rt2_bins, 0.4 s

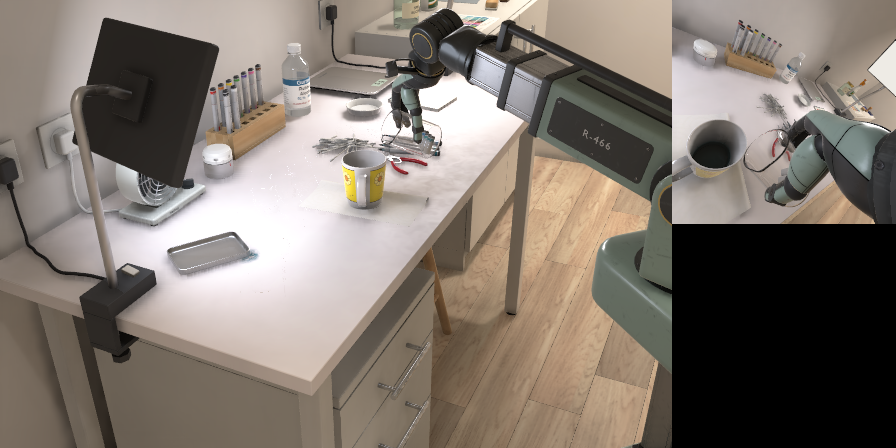R 247 -559 143, -6 0 -100, 0 -100 0, 64, tips 15 6 125, 21 85 125, 4 85 125, -12 80 122. Camera 760 698 687, -24 -84 -48, -96 29 -3

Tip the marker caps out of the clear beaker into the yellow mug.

0 150 128 134 127 199 127 123 128 128 128 128 128 128 128 128 128 128 128 128
